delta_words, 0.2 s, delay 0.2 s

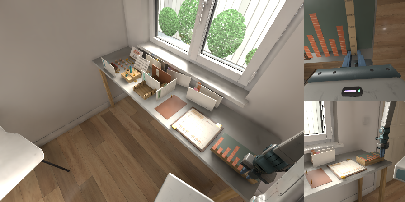R 444 718 181, 0 100 0, 67 0 -74, 18. Base. Camera 1540, 0 74 67, 100 0 0

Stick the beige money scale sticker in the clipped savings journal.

R up 5 close 3
